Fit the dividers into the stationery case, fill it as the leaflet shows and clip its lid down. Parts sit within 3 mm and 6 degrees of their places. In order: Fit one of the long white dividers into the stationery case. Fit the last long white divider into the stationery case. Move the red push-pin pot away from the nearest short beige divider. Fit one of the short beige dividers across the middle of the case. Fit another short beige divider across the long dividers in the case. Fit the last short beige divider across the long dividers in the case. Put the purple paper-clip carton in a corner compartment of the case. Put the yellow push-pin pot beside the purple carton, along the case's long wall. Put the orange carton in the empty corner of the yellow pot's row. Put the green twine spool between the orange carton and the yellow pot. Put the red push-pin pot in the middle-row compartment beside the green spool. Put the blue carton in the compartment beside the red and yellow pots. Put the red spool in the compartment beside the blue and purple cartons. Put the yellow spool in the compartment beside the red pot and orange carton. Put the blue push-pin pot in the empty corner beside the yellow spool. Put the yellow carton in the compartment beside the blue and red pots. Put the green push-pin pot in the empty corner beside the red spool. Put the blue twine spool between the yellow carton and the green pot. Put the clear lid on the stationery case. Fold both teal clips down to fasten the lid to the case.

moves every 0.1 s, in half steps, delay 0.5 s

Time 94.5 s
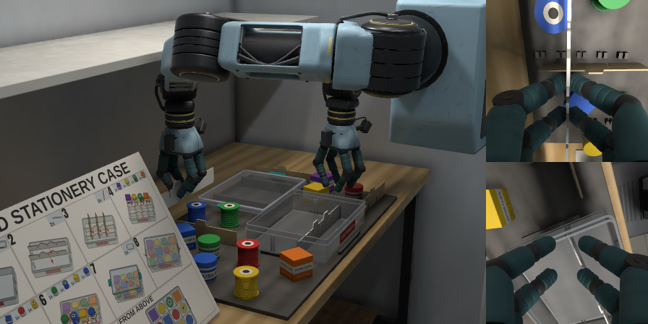C517 R552619599498600501558502418021t519481631i519519631m481519631r481481630e606545651 L474614576499600500588501453000t519507630i519494630m481494631r481507630e486531505

R522500537500550500500 L646512503e521498553
R520502537500552500500t500497500i500502500m500503500r500497500 L634516502e525502558
R520502537500552500500 L602524500
R520502539500552500500t500498500i500502500m500502500r500498500 L568530500
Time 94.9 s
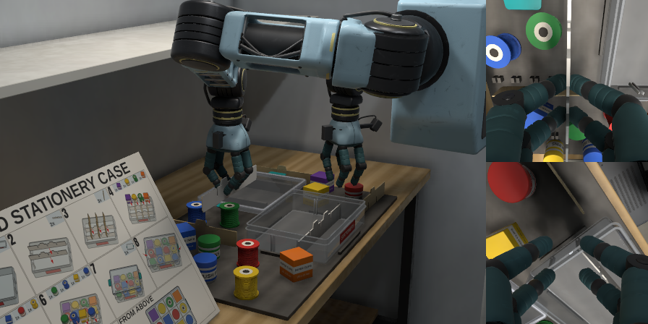C517 R555618605500600501532501405026t519479631i519521631m481521631r481479631e613544652 L497613577499600500588501453000t519507630i519494630m481494631r481507630e487528508

R520502539500552500500 L536526498
R520502539500552500500t500498500i500503500m500502500r500498500
R520502537500552500500i500502500
R520504537500550500500t500497500i500503500m500503500r500497500
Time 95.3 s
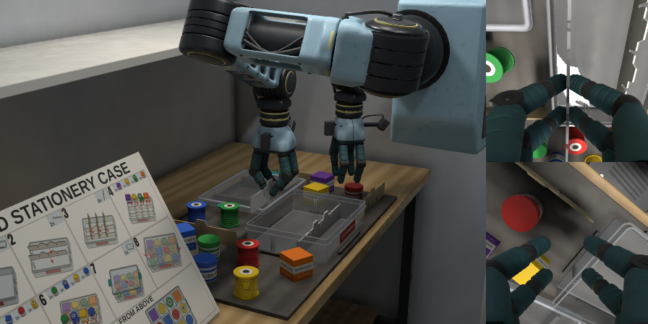C517 R558619612499600501505501400031t519476631i519523631m481524631r481476631e620544652 L520615578499600500588500453000t519507630i519494630m481494631r481507630e490528516

R520504535500550500500t500498500
R518504535500548500500
R513502525500536500500
R507500512
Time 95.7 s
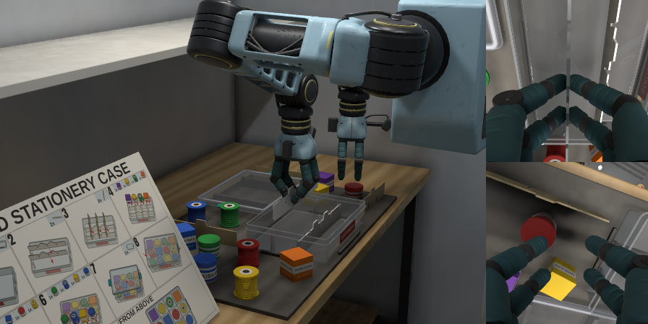C517 R561619618500600500476500403035t519474631i519526631m481525631r481475631e627543652 L526619578500600500588500453000t519507630i519494630m481494631r481507630e492530519

hold
hold
hold
L498508498502500502500t500491496i500515492m500516491r500484491
